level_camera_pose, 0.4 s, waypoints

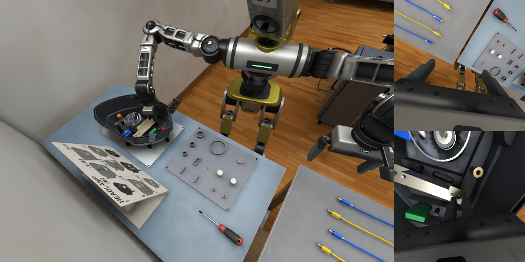R -270 745 610, 0 100 1, 4 -1 100, 13. L 340 470 206, 0 100 0, -95 0 32, 110. Base. Camera 836, -5 82 57, 100 7 0
R432686403500600501504499600013 L585618301500600500405500532110 B500500500

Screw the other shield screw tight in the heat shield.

R432686404500600501422500563013 L585618302
